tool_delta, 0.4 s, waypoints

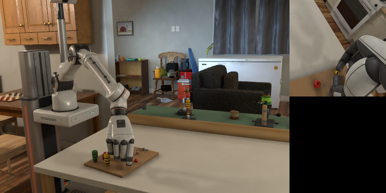R -86 506 1090, 0 100 1, 13 1 -99, 2, tips 24 48 155, 26 82 157, 9 62 94, -14 59 84, -31 57 76. Base. Camera 535, -1 21 98, 100 3 0

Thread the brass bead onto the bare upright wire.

R513475480500500501498t501503499i500497499m500500501r500499500l501500501 B500500500
